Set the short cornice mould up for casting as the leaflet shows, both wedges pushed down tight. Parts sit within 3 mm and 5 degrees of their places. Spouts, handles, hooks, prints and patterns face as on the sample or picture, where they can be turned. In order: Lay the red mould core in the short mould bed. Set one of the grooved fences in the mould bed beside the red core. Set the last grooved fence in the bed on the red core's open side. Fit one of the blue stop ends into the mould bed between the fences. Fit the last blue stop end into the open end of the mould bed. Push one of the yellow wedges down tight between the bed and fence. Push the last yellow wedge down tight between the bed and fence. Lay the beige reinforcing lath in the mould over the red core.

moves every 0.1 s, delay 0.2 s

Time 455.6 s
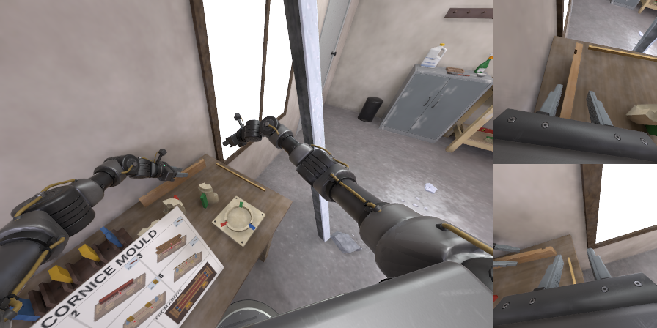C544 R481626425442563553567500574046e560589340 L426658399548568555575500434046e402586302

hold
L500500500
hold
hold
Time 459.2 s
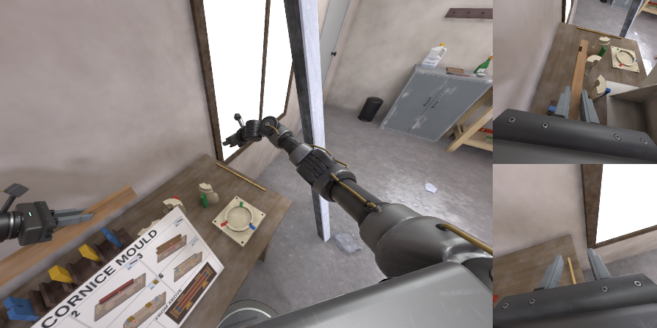C544 R481626425442562552567500574046e561589340 L383613312543568560581500442017e348553206

L474492462500479500500
L475492464500479500500
L476493465499480500500
L476494464499480500500
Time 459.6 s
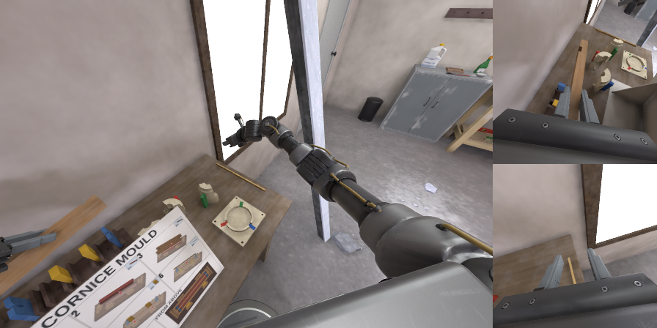C544 R481626425442562552567500574046e560589340 L373610296525568569594500466017e355540187

L475494464500479500500e523482464
L475494463500479500500
L475495463500479500500
L475495462499479500500
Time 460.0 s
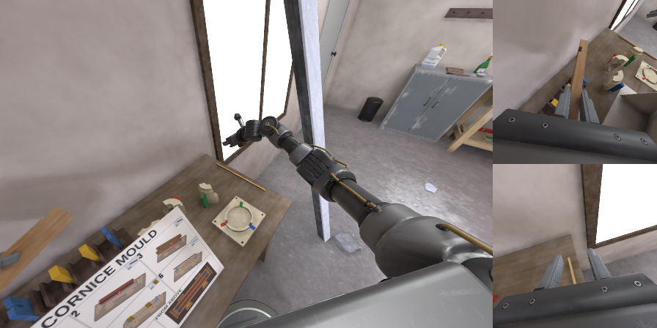C544 R481626425442563552567500574046e560589340 L362607281502568573600499497017e363532173

L474496463500479500500
L474496463500479500500
L474497462500479500500
L475497462499479500500
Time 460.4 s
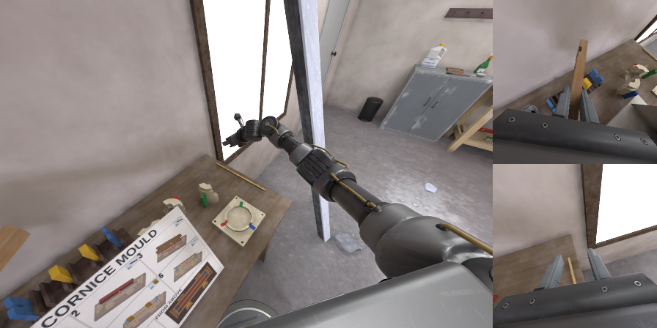C544 R481626425442562552567500574046e560589340 L351605266482568571597499526017e373527162

L475497462499479500500
L475498462499479500500
L475499461500479500500
L475500461500479501500
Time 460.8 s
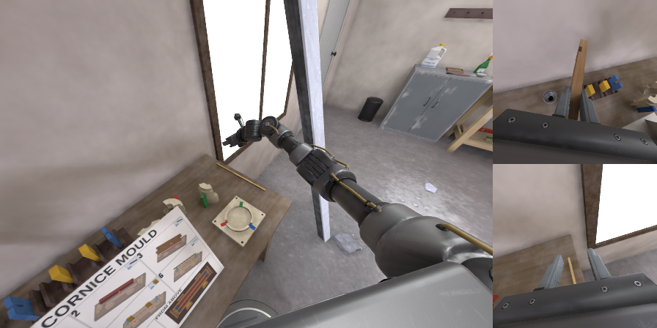C544 R481626425442562553567500574046e560589340 L341604251462568562585499552017e381523156

L475500460500479500500
L476500461499479500500
L475501460499478500500
L476501460499478500500e507496496
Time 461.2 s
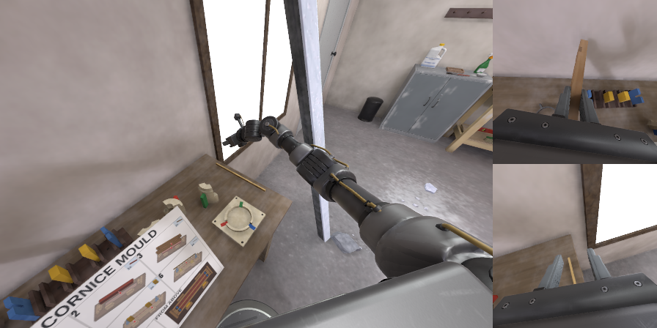C544 R481626425442562553567500574046e560589340 L331605236446568549567499574017e387520153

L476502459500479500500e505497498
L477503459500479500500e503495500
L478504458500479500500e499493505
L479505459500479500500e497494505
